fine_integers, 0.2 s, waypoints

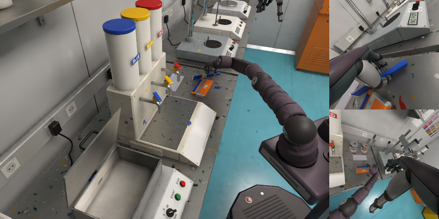R 485 69 1455, 0 0 -100, 100 0 0, 114, tips 15 -24 137, 21 109 141, 4 109 141, -13 110 136, -28 111 118. L 905 19 883, 23 -3 -97, -96 13 -24, 10, tips 16 -28 139, 23 -53 141, 5 -53 140, -13 -53 136, -27 -51 121. Camera -318 940 1839, 69 -31 -66, -41 -91 0
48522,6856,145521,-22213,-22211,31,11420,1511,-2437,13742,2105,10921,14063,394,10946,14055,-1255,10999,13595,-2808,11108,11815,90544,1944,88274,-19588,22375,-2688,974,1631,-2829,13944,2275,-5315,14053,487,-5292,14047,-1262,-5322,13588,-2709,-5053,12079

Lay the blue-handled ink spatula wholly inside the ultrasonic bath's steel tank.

48505,6903,145529,-22217,-22217,15,11420,1511,-2436,13742,2106,10920,14064,394,10945,14055,-1256,10998,13595,-2808,11107,11815,89867,1946,93425,-19437,22492,-2699,0,1894,-6284,12519,1919,-3413,13173,456,-4122,13497,-1181,-5050,13497,-2710,-5128,12081
